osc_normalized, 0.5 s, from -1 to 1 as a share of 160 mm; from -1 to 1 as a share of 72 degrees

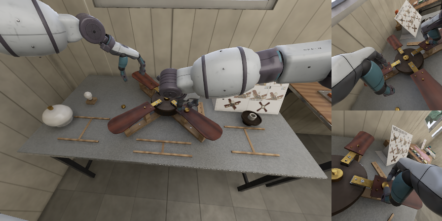R 664 -30 147, 3 -2 -100, 60 -80 4, 10, tips 24 35 133, 26 78 135, 9 54 93. L 742 271 276, 0 0 -100, -77 64 0, 78, tips 21 -9 153, 30 -107 155, 6 -108 154. Base. Camera 217 13 619, 66 11 -75, 16 -99 0

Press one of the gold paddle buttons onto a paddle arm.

[0.000, 0.005, -0.035, 0.000, 0.000, 0.000, 0.99, -0.001, 0.034, 0.001, 0.008, -0.049, 0.001, 0.000, 0.000, 0.000, 0.000, 0.000, 0.000, 0.000, 0.000, 0.000, -0.32, 0.000, 0.000, 0.000, 0.000, 0.000, 0.000, 0.000, 0.000, 0.000, 0.000, 0.000, 0.000]
